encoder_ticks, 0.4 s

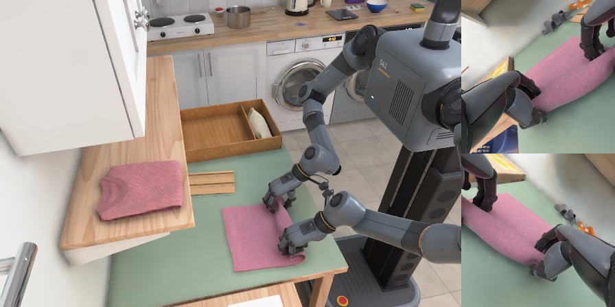R joints 27 30 -78 109 -11 -79 91, 439 18 842, 9 3 -100, 100 -1 9, 28, tips 17 25 123, 26 70 125, 6 69 124, -13 41 62. L joints 43 72 -99 123 -11 -54 113, 440 181 842, 8 -4 -100, -100 0 -8, 27, tips 17 -24 123, 25 -68 124, 6 -68 124, -13 -41 62. Torso joints 738. Base. Camera 686 715 1699, -10 -76 -64, -98 17 -5
2351,2394,1158,3286,1925,1151,3080,28,17,25,123,26,70,125,6,69,124,-13,41,62,2536,2870,920,3448,1921,1429,3331,27,17,-24,123,25,-68,124,6,-68,124,-13,-41,62,738,0,0,2048

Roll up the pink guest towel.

2349,2394,1160,3289,1930,1151,3077,33,17,22,123,26,71,124,6,71,124,-13,40,66,2535,2871,920,3448,1919,1430,3331,33,17,-22,123,26,-71,125,6,-73,125,-13,-40,67,738,0,0,2048
